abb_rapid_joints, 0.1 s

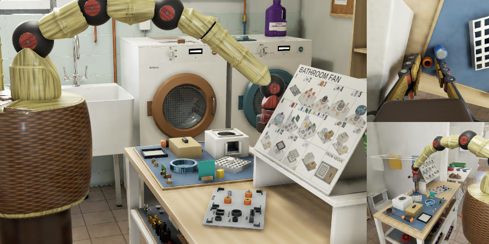R joints 38 63 21 47 0 49 142, 648 -472 39, 1 0 -100, 0 100 0, 30. Torso joints 396. Base. Camera -640 -1631 616, 60 76 -24, 78 -62 0
MoveAbsJ [37.5,62.6,20.5,47.0,0.3,49.1,142.2], vmax, fine, tool0;
g_MoveTo 30.4;
Set_torso [396.2];
Set_base [0.0,0.0,0.0];

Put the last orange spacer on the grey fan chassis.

MoveAbsJ [37.5,63.2,20.4,46.6,-0.2,49.1,142.6], vmax, fine, tool0;
g_MoveTo 10.4;
